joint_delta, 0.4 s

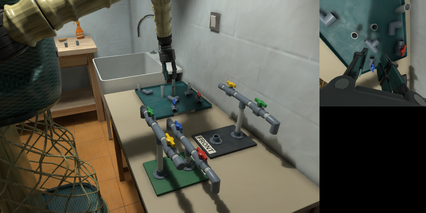R joints 111 -3 45 84 113 60 20, 765 126 168, 8 -20 -98, 78 -59 19, 35. Torso joints 753. Base. Camera 278 -1031 653, 30 82 -48, 94 -35 -2

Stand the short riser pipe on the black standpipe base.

R451511542489527445522500 B500500500
